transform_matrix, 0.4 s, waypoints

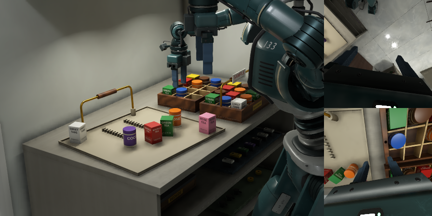R 317 -549 130, 0 0 -100, -58 -82 0, 53. L 334 269 437, 0 0 -100, 0 100 0, 110. Base. Camera 505 1489 776, -5 -94 -35, -100 7 -3
right matrix: 0.818 -0.575 0.000 0.317 -0.575 -0.818 -0.002 -0.549 0.001 0.001 -1.000 0.130; gripper: 0.053
left matrix: -1.000 0.000 0.000 0.334 0.000 1.000 0.000 0.269 0.000 0.000 -1.000 0.437; gripper: 0.110
base: 0.000 0.000 0.000

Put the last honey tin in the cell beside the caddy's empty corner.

right matrix: 0.877 -0.481 0.001 0.348 -0.481 -0.877 0.003 -0.402 -0.001 -0.003 -1.000 0.111
